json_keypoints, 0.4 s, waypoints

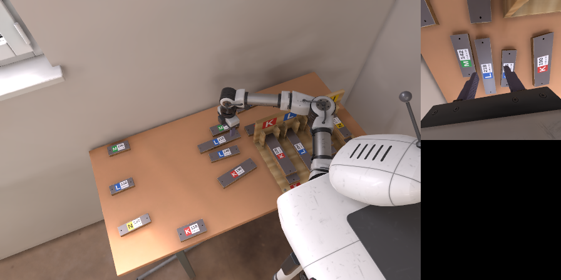R 766 95 119, 0 0 -100, -99 -14 1, 56. Base. Camera 11 433 1322, 51 -17 -84, -38 -93 -5
{"arm": {"points": [766.1, 95.3, 238.8, 803.2, 100.2, 118.6, 727.8, 89.7, 118.9]}, "base": [0.0, 0.0, 0.000]}

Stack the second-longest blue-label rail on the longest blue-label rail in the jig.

{"arm": {"points": [779.3, 135.2, 180.2, 817.7, 136.1, 60.3, 741.5, 133.9, 60.1]}}
